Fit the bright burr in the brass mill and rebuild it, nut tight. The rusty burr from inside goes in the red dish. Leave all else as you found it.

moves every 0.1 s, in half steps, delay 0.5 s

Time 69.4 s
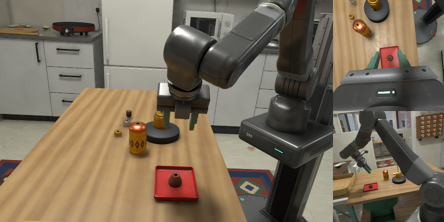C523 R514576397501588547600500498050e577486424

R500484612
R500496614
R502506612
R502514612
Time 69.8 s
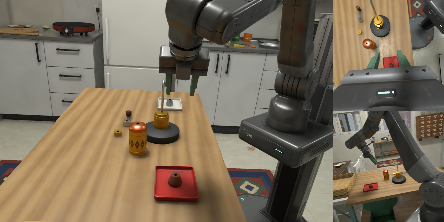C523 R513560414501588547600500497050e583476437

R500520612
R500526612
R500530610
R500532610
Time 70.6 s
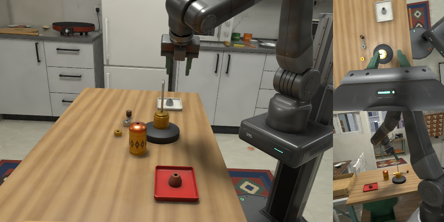C523 R514562460501588547600500497050e590466460

R501540606
R499544606
R498548603
R500556600
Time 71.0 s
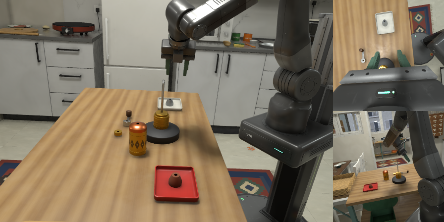C523 R514568483501588547600500497050e589465467

R499566593
R499574583
R500584569
R499590553
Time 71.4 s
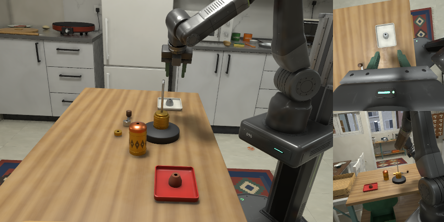C523 R514577506501588547600500497050e585467474

R499576530
R499552514
R501526504
R501512504
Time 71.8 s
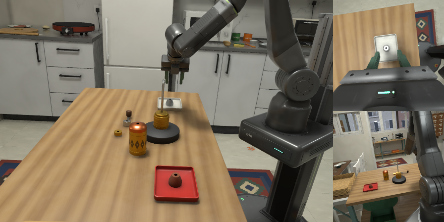C523 R514593526502588547600500497050e571473483

R499506504
hold
hold
hold
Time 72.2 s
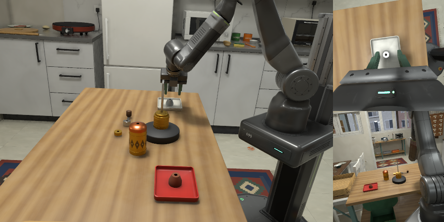C523 R514604529501588547600500497050e563478486

R493510503
R485520503
R485534505
R491544504
R499542504
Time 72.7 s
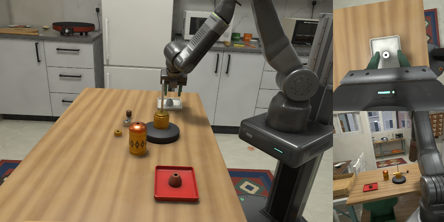C523 R514605530501588547600500497050e562479487

R502534502500498500460
R502520502500498502460
R500508502500500502460
hold
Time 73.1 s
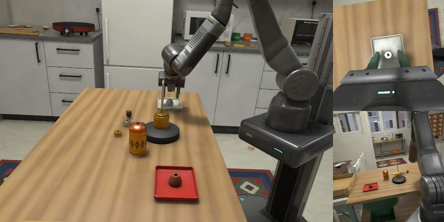C523 R511609530501588547600500497050e558481487

R500502502500500500466
hold
hold
hold
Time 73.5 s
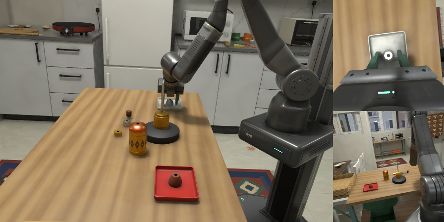C523 R511615530501588547600500498050e553485489

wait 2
R500486502
R500466500
R499448484
R496436465
R492430444
R492430430
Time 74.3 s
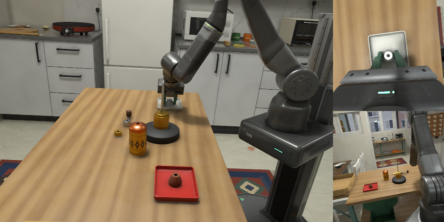C523 R511615530501588547600500498034e553485489

R492434419
R491436417
R489438417
R489440417
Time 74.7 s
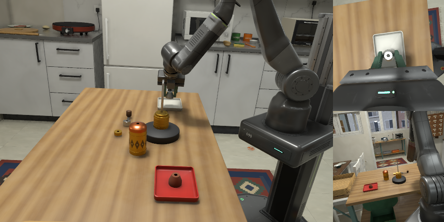C523 R510603524500588547600501498034e561479485

R489442415
R489442413
R489442415
R489442415
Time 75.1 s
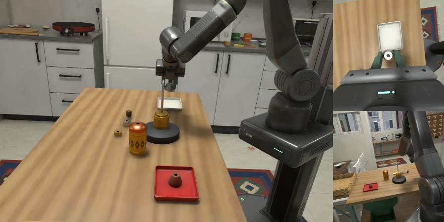C523 R508588507500588547600501498034e571473475

R487444412
R488448410
R489460415
R491472425
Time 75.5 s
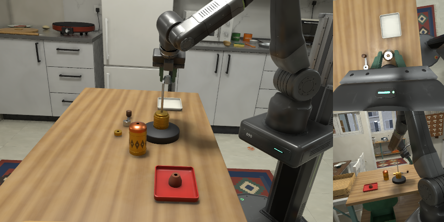C523 R506575487500588547600501498034e579469468

R494494454
R497514481
R498518498
R500510502498500500500
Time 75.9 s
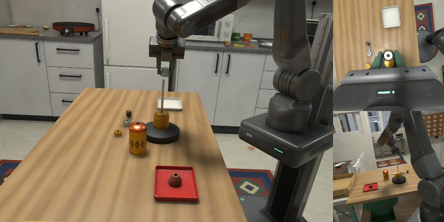C523 R504563468500588547600501498034e583469462

hold
R501502504
hold
R500502502
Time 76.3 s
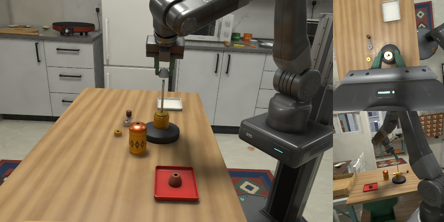C523 R502563459501588547600500498034e581470458

hold
hold
hold
R501502504
hold
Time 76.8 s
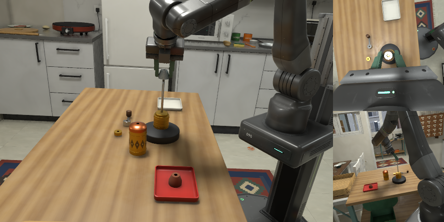C523 R502564459501588547600500498034e581470458

R499504504
R499508504
R499510504
R501510504
R501510504
R502510502
R500508502
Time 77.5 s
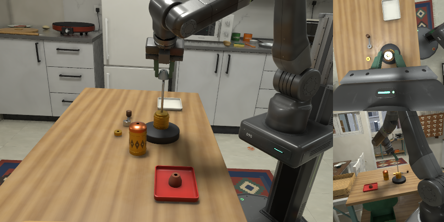C523 R502564459501588547600500498034e581470458

hold
hold
hold
R501514504
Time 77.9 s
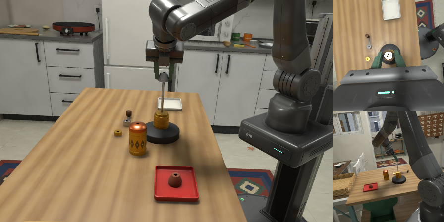C523 R502566459501588547600500498034e580471457

R501532504
R499548504
R500558502
R502562502
R502562502
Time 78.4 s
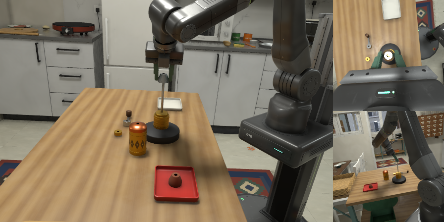C523 R502567459501588547600500498034e580471457

R502562502
R500560502
R499550504
R499538504
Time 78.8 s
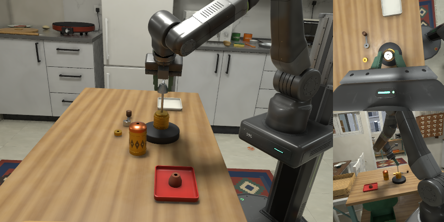C523 R502577459501588547600500498034e576473455

R502524502
R502514502
hold
hold
